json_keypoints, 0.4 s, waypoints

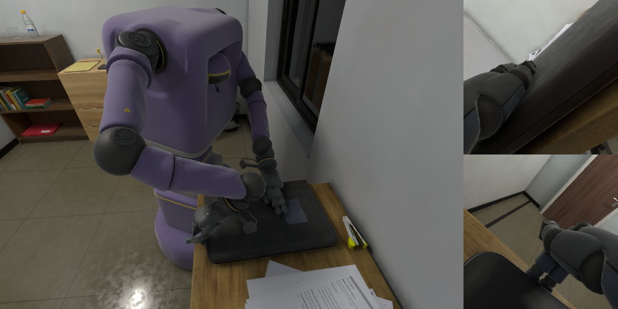R 340 -463 18, -14 -9 -99, -86 -48 16, 0, tips 44 84 67, 26 41 107, 7 41 107. L 471 -252 -25, 24 -37 -90, -52 74 -44, 24, tips 46 -90 63, 26 -130 85, 7 -130 85. Camera 551 -752 569, -31 73 -61, 93 38 -3
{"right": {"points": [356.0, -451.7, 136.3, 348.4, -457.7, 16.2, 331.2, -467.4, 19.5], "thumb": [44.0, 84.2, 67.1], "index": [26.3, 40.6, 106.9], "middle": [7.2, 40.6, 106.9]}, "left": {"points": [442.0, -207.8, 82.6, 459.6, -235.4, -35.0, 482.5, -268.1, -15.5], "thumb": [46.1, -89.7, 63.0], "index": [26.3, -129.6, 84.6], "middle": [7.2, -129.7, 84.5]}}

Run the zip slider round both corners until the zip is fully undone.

{"right": {"points": [376.3, -478.3, 135.5, 368.5, -485.5, 15.6, 352.4, -497.0, 19.0], "thumb": [43.8, 84.2, 67.1], "index": [26.3, 35.7, 103.9], "middle": [7.2, 36.6, 104.4]}, "left": {"points": [443.2, -207.1, 67.6, 463.2, -234.3, -48.5, 478.8, -256.6, -36.8], "thumb": [45.0, -89.1, 64.4], "index": [26.3, -121.7, 92.7], "middle": [7.2, -121.7, 92.7]}}
